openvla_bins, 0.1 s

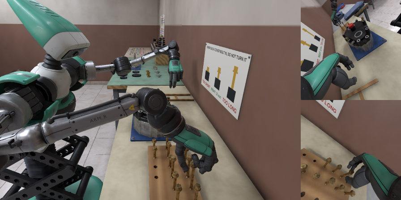R 110 170 462, 3 92 38, 100 -4 2, 24, tips 15 27 124, 24 66 126, 6 66 125, -10 41 66, -21 39 59. L 121 -89 1037, -2 92 40, -3 -40 92, 30, tips 15 -24 124, 24 -69 125, 6 -69 125, -10 -40 66, -21 -39 60. Base. Camera 429, 1 -92 -38

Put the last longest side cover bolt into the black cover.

128 128 128 128 128 128 63 128 128 128 128 128 128 128 128 128 128 128 128 128 128 128 128 128 128 128 128 128 79 128 128 128 128 128 128 128 128 128 128 128 128 128 128 128 128 128 128
